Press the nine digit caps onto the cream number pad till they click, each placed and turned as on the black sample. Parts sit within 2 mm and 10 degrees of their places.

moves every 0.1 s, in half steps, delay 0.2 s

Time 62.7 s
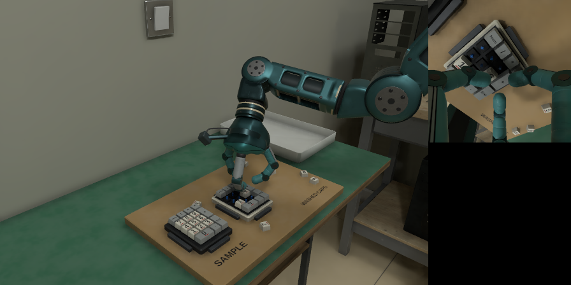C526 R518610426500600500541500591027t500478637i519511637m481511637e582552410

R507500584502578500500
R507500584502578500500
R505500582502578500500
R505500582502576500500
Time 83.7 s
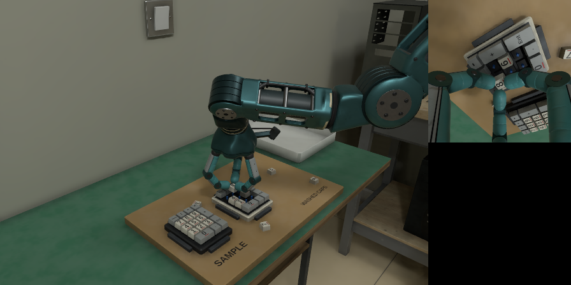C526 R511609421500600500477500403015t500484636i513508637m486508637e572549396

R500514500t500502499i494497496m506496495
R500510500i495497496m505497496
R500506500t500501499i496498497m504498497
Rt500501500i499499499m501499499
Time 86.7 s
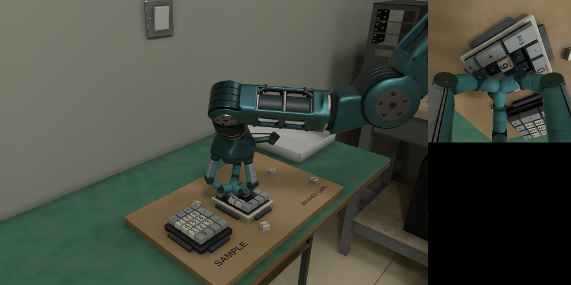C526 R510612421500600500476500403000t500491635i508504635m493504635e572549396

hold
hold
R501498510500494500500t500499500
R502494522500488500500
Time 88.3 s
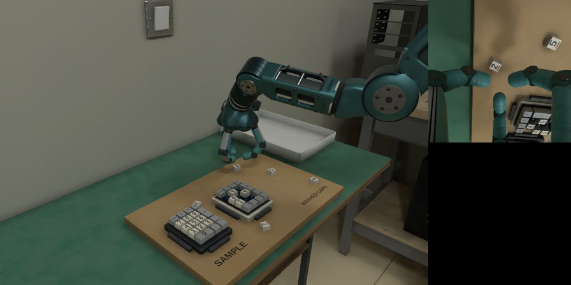C526 R515610456501600499543499410027t500478636i519511637m482511636e581552410

hold
hold
hold
R500514500
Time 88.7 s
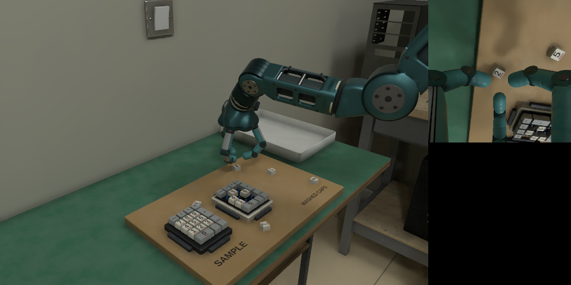C526 R515611458500600500546500411027t500478636i519511637m482511637e581552411

R500526500
R500528500
R500524500502502502500t500501500i499500500m501500500
R500518500t500503499i496498498m503498498
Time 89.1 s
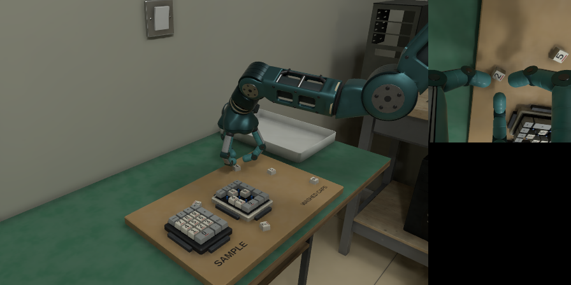C526 R515614458500600499546499411027t500478636i519511637m482511636e581552411

R500512500t500501500i499500500m501500500
R500506500
hold
R500500500
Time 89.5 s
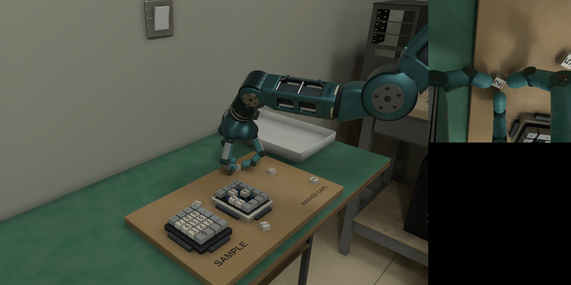C526 R515618458500600500546500411023t500480636i517510636m483510636e581551411

Rt500502500i498499500m502499500
Rt500504500i496498500m504498500
Rt500504500i496498500m504498500
Rt500504500i496497500m504498500
Rt500504500i496497500m504498500
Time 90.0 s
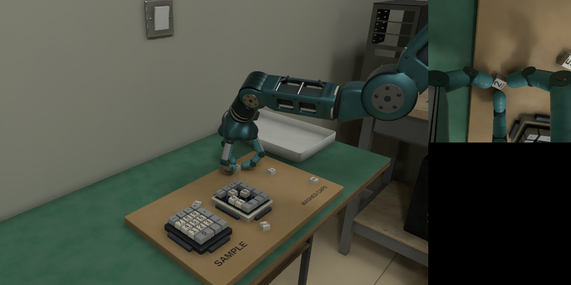C526 R515618458500600500546501411020t500481636i516509636m484509636e581552411

Rt500504500i499500500m501500500
Rt500501499i497498498m503498498
Rt500504496i492495494m508496494
Rt500507494i488493490m512493490
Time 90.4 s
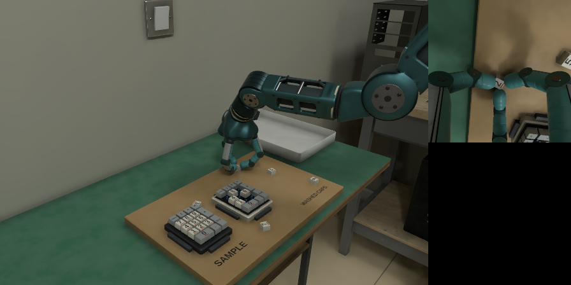C526 R515618458500600501546501411015t500485637i514508638m486508637e581551411

Rt500508494i487493490m513493490
hold
hold
R500492500
R500482498
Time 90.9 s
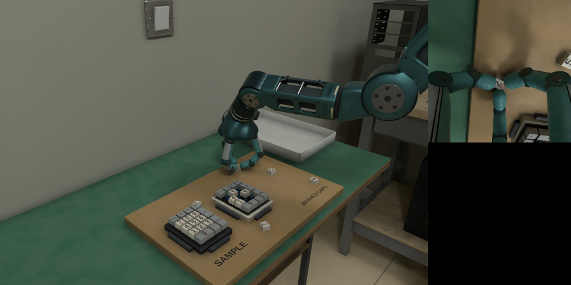C526 R515618458500600500546501411015t500485636i514508637m486508637e581551411

R499468490500498500500
R501460476500494500500
R503462451500490500500
R504470429498486498500
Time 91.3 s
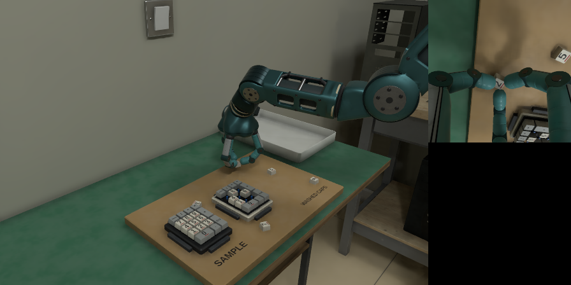C526 R515614458500600500546501411015t500485636i514508637m486508637e582552410

R506482409498482498500
R505490399500478500500
R506496393500476500500
R506500395498478498500
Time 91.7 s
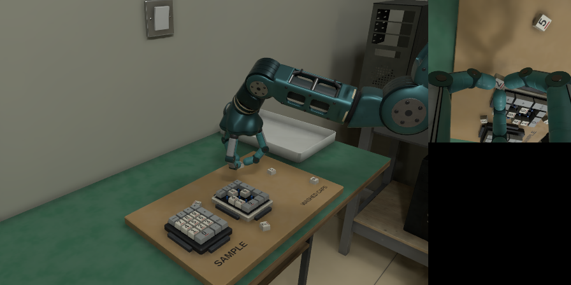C526 R516608444500600500554500416015t500485636i514508637m486508637e586555404

R506502405498480498500
R505504419498482500500
R504506441498488500500
R502508464498492500500
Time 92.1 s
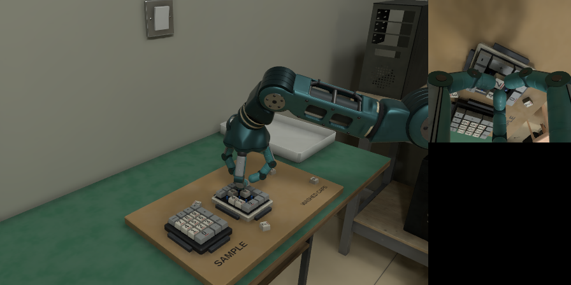C526 R517608421500600500568500427015t500485636i514508637m486508637e593559396

R500506482
R499504494
hold
hold
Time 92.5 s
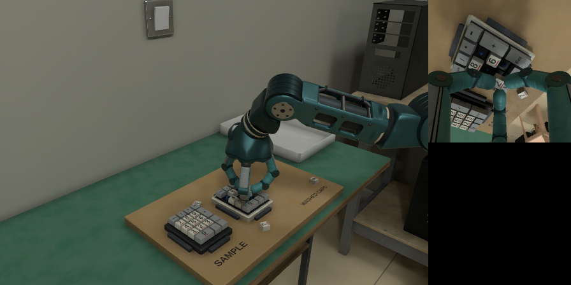C526 R518609414500600500572500430015t500485636i514508637m486508637e596559394

hold
R500504502t500506495i488494491m512494491
R500510502500500498500t500505497i490495493m510495493
R500514500t500503497i492496494m508496494
R500514500t500503498i493497495m507497495
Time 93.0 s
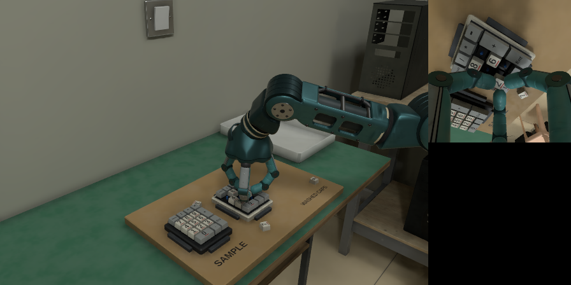C526 R518609414500600500572500430015t500485636i514508637m486508637e595559394

R500510500t500502499i494497496m506497496
R500506500t500501499i496498497m504498497
R500504500i498499499m502499499
Rt500499500i501500500m499500500
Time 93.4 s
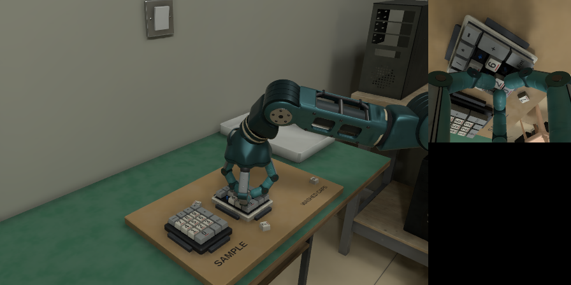C526 R518612414501600499572499430015t500485636i514508637m486508637e595559394

Rt500498500i501501500m499501500
Ri502501500m498501500
hold
hold
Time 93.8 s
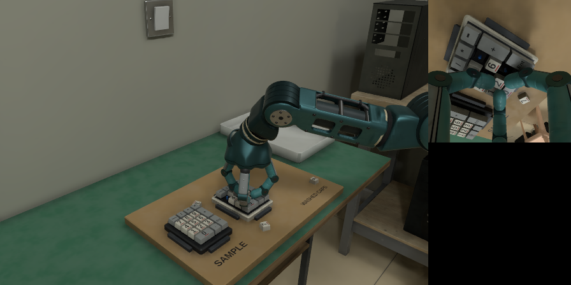C526 R518612414501600500572499430016t500484636i514508637m486508637e595559394

hold
R500496500502500502500
R498492500t500503501i497498500m503498500
Rt500505501i495497500m505497500
Rt500505500
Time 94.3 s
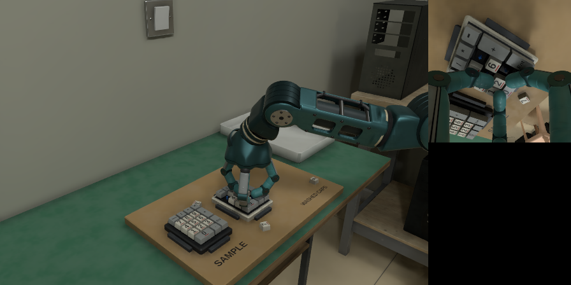C526 R518612414500600500572500430019t500483636i515509637m485509637e595559394

Rt500505500i496497500m504497500
Rt500504497i493496495m507496495
Rt500501500i498499500m502499500
hold
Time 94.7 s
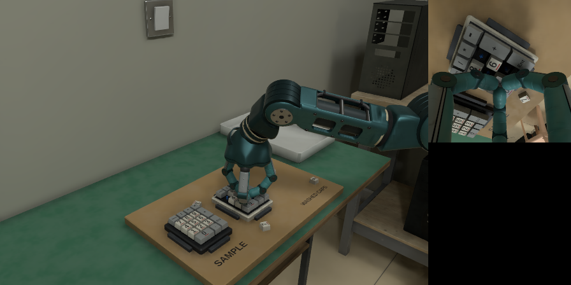C526 R517611414500600500572500430006t500489636i510506637m490506637e595559394

R500506502t500500501i501500501
R500514502
R500520500
R502522500
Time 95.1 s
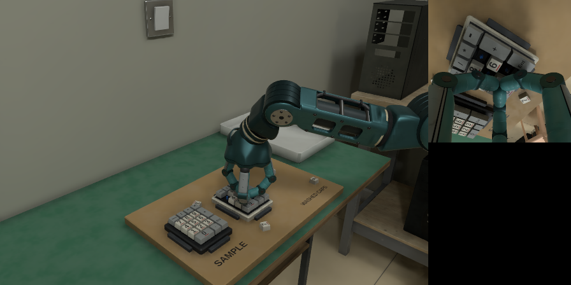C526 R517612414500600500572500430003t500490636i508505637m492505637e595559394

R502520500
R502518500
R502506500t500499502i500500502
R502494500t500499501i501500501m499500501
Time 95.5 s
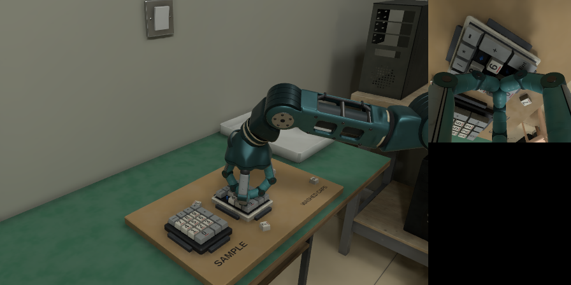C526 R517613414499600501572501430002t500491635i508505635m492505635e595559394

R502488500t500496501i503502501m497502501
R502484500t500492500i507504500m493504500
R502488500t500490500i509505500m490506500
Rt500492500i508505500
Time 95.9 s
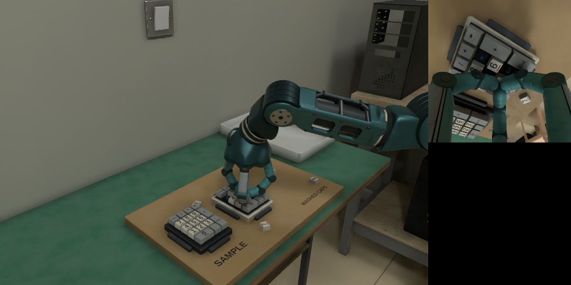C526 R517611415500600500572500430007t500488637i510506636m490506636e596560394

hold
hold
hold
hold
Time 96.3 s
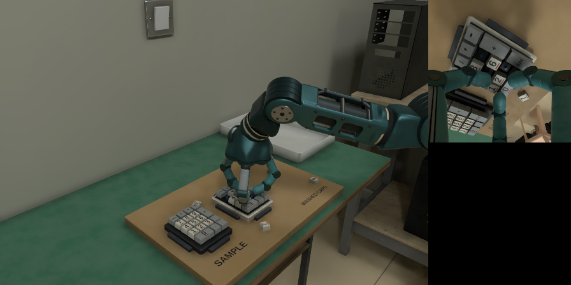C526 R518610414500600500572500430026t500479636i519511636m481511636e595559394

R505496491500494502500
R510494481502486502500
R520494462504470504500
R527498449504458504500
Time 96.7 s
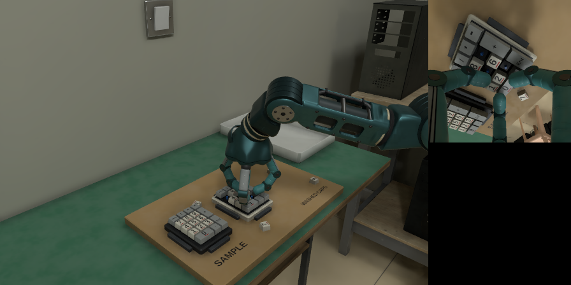C526 R518610413499600501574501432027t500478637i519511636m481511636e596560394

R534502440506450503500
R532502442506452503500
R525506455504462504500
R515508472502476502500
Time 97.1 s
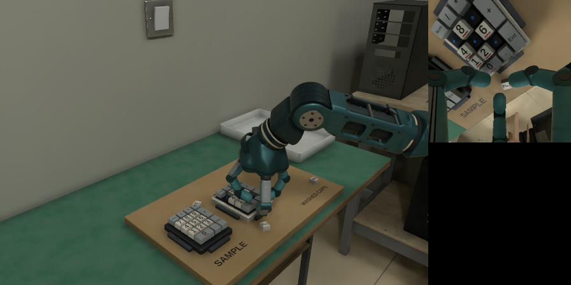C526 R524610403496600505590505457027t500478637i519511636m481511636e605562391

R505508487
R500506496
hold
hold
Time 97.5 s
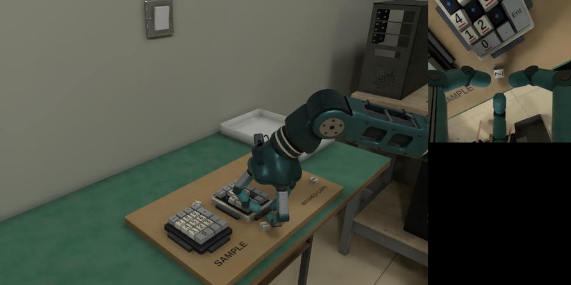C526 R526611398494600506595507471027t500478637i519511636m481511636e612562391

hold
R502510500
R502518500500498500500
R502522500
R500518500
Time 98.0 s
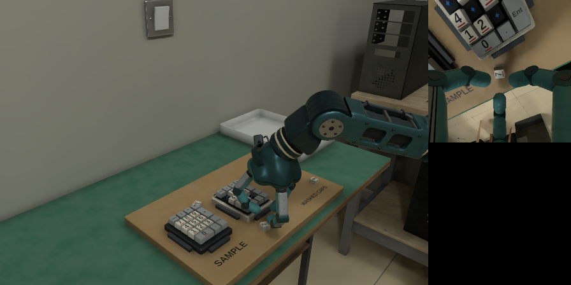C526 R526611398494600506595507471027t500478637i519511636m481511636e612562391

R500518500
R500516500
R500514500
R500510500
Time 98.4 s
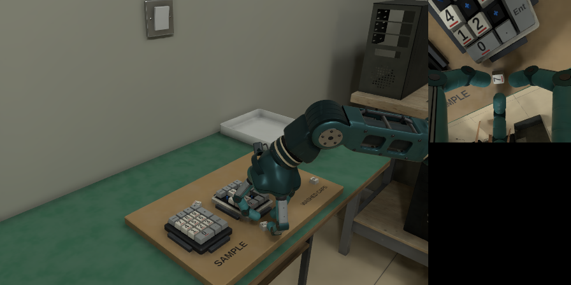C526 R526615398495600505596507471027t500478637i519511636m481511636e612562391

R500506500
hold
hold
Rt500504500i498499500m502499500
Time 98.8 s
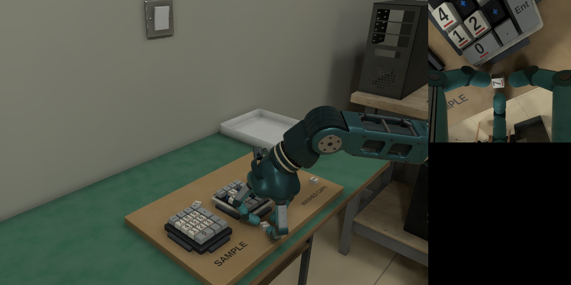C526 R526618398494600506596507471027t500478637i519511636m481511636e612562391

Rt500506500i496498500m504498500
Rm504498500
Rt500504500i496498500m504498500
Rt500504500i496498500m504498500
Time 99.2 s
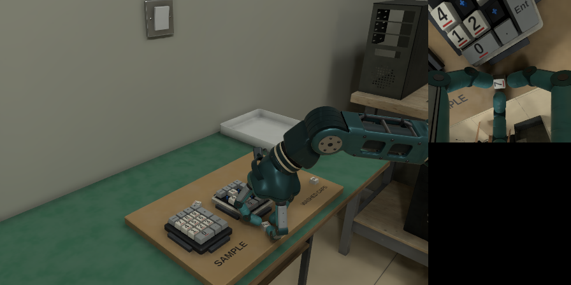C526 R526618398494600506596507471021t500483637i517510636m483510636e613562391

Rt500504500i496498500m504498500
Rt500499500i500500499m504498500
Rt500501499i498499499m501500500
Rt500504497i494496496m505497496
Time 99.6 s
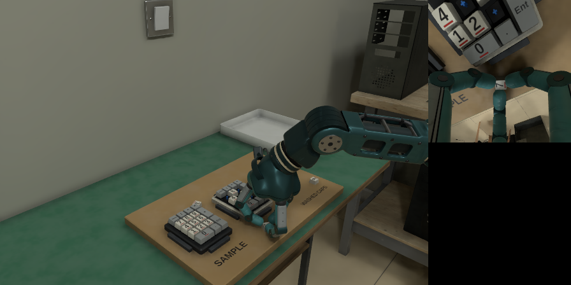C526 R526618398494600506596507471015t500485637i515509637m487508637e612562391

Rt500507495i490494493m508495493
hold
hold
R500492500
